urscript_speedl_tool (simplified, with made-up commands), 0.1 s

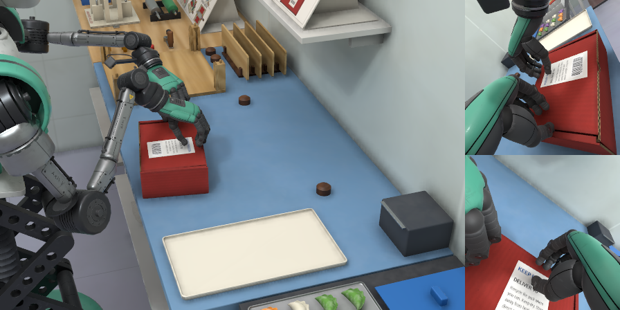R -114 881 1475, 13 99 3, 98 -13 16, 18, tips 15 31 124, 21 64 125, 4 64 125, -12 65 121, -27 67 109. L -177 881 1583, 16 97 -18, -61 24 76, 20, tips 15 -29 124, 21 -64 125, 4 -64 125, -13 -64 122, -27 -67 109. Base. Camera 975, -1 53 85, 100 1 0

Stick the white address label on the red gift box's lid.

right: speedl(in_tool([-0.005, -0.075, -0.007, 0.00, 0.00, 0.00]), a=5)
right: rq_move(200)
right: set_thumb([0.000, -0.011, 0.011])
right: set_index([0.000, 0.000, 0.000])
right: set_middle([0.000, 0.000, 0.000])
right: set_ring([0.000, 0.000, 0.000])
right: set_little([0.000, 0.000, 0.000])
left: speedl(in_tool([0.000, 0.000, 0.000, 0.00, 0.00, 0.00]), a=5)
left: rq_move(193)
left: set_thumb([0.000, 0.000, 0.000])
left: set_index([0.000, 0.000, 0.000])
left: set_middle([0.000, 0.000, 0.000])
left: set_ring([0.000, 0.000, 0.000])
left: set_little([0.000, 0.000, 0.000])
set_base([0.000, 0.000, 0.00])
